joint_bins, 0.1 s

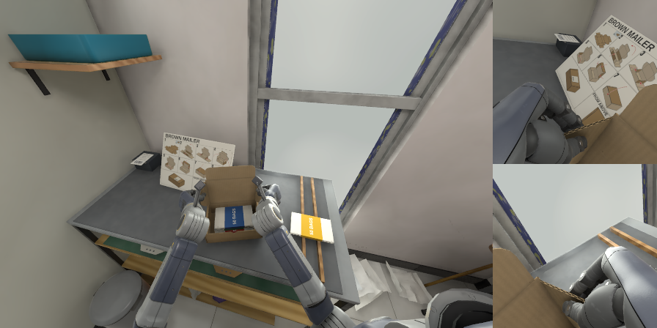R joints 3 15 -29 102 -35 -68 110, 583 -119 1004, 74 36 -57, 44 -90 1, 0, tips 15 39 124, 18 51 126, 5 51 124, -13 49 122, -28 49 109. L joints 7 15 -32 103 -32 -66 108, 585 121 1002, 72 -39 -58, -47 -88 0, 0, tips 15 -40 124, 21 -52 125, 7 -52 126, -12 -51 121, -27 -49 109. Torso joints 636. Base. Camera 119 -10 1510, 78 -9 -62, -11 -99 0

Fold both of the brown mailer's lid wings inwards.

122 132 127 124 122 119 139 0 128 128 128 128 127 128 128 128 128 128 128 128 128 128 128 121 132 126 123 120 118 138 1 128 128 128 128 128 128 128 128 128 128 128 128 128 128 128 128 128 128 128
